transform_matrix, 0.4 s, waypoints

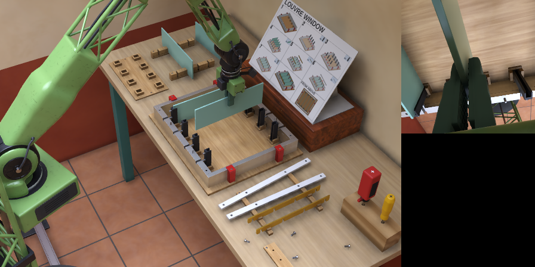R 783 -216 164, 0 0 -100, -28 -96 0, 5. Base. Camera -417 -1197 1493, 53 50 -69, 68 -73 -1
matrix: 0.959 -0.283 0.004 0.783 -0.283 -0.959 0.002 -0.216 0.003 -0.003 -1.000 0.164; gripper: 0.005
base: 0.000 0.000 0.000

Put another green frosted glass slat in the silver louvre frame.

matrix: 0.951 -0.308 0.000 0.779 -0.308 -0.951 -0.004 -0.225 0.001 0.003 -1.000 0.153; gripper: 0.000
